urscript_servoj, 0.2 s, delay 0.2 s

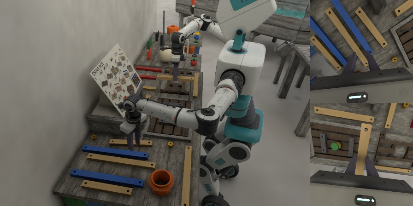R joints 114 14 -99 96 -67 85 65, 404 -4 204, 0 0 -100, 25 -97 0, 31. L joints -36 94 36 90 95 -86 -9, 397 549 116, 5 -3 -100, -19 -98 2, 38. Torso joints 314. Base. Camera -17 1189 900, 35 -74 -58, -91 -43 -1
servoj([1.9887, 0.2398, -1.7228, 1.6753, -1.1715, 1.4859, 1.1366]) # right
rq_move(193) # right
servoj([-0.6334, 1.6394, 0.6272, 1.5765, 1.6505, -1.5089, -0.1494]) # left
rq_move(179) # left
set_torso([0.314])
set_base([0.000, 0.000, 0.0000])

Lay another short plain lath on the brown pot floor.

servoj([1.9888, 0.2393, -1.7228, 1.6743, -1.1711, 1.4868, 1.1360]) # right
rq_move(222) # right
servoj([-0.7001, 1.6702, 0.5665, 1.1800, 1.7600, -1.2743, -0.3131]) # left
